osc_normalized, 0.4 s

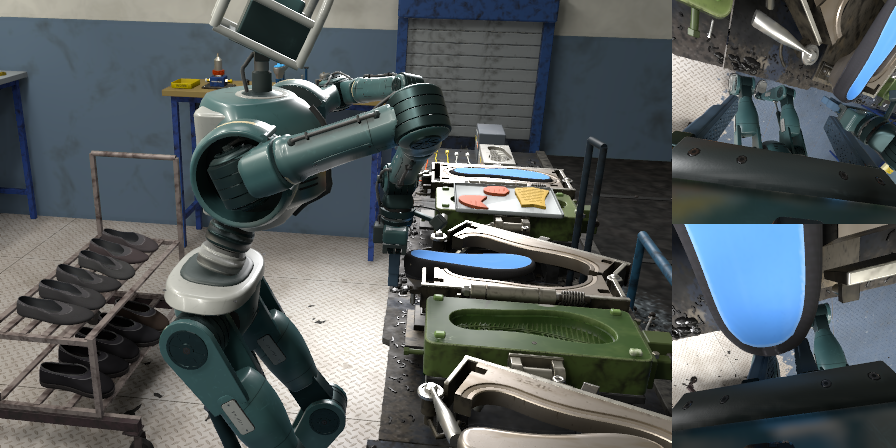R 299 -8 132, 0 0 -100, 2 -100 0, 22. L 307 230 272, 6 -42 -91, 15 -89 42, 110. Base. Camera 359 -1322 743, -13 93 -36, 99 14 2

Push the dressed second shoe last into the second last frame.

[0.063, 0.000, 0.016, 0.000, 0.000, 0.000, 0.61, 0.023, 0.002, -0.007, 0.037, 0.004, -0.160, -0.27, 0.000, 0.000, 0.000]
